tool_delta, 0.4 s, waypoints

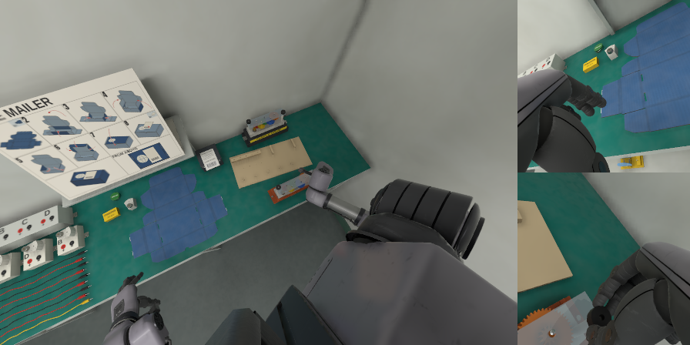R 285 819 306, -1 100 0, 61 1 80, 18, tips 15 30 124, 22 63 125, 5 63 125, -12 41 58, -27 37 54. L -397 723 -166, 0 100 0, 74 0 -67, 96, tips 15 12 123, 26 -105 124, 5 -106 125, -16 -106 122, -40 -102 103. Base. Camera 1729, 0 93 36, 100 0 0

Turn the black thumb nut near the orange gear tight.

R500500500499499588485t501507498i500497499m500496499r500500498l500501498 L500500500500500500500 B500500500
